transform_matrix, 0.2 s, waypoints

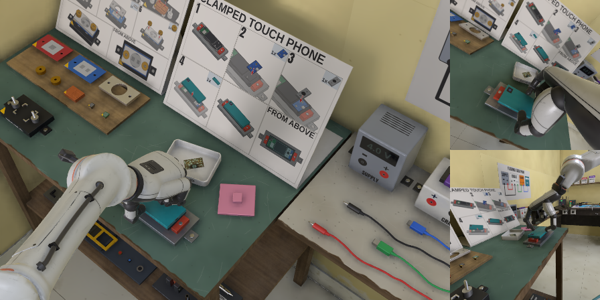R 480 310 34, -2 8 -100, 98 18 -1, 30, tips 23 31 157, 23 102 158, 9 64 89, -14 61 80, -31 59 73. Camera 179 -301 1050, 39 48 -78, 78 -63 0
matrix: -0.175 0.984 -0.022 0.480 0.981 0.176 0.076 0.310 0.079 -0.009 -0.997 0.034; gripper: 0.030; thumb: 0.023 0.031 0.157; index: 0.023 0.102 0.158; middle: 0.009 0.064 0.089; ring: -0.014 0.061 0.080; little: -0.031 0.059 0.073

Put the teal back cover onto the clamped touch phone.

matrix: -0.173 0.985 -0.023 0.479 0.982 0.174 0.076 0.311 0.079 -0.009 -0.997 0.035; gripper: 0.032; thumb: 0.021 0.030 0.160; index: 0.022 0.103 0.161; ring: -0.015 0.062 0.080
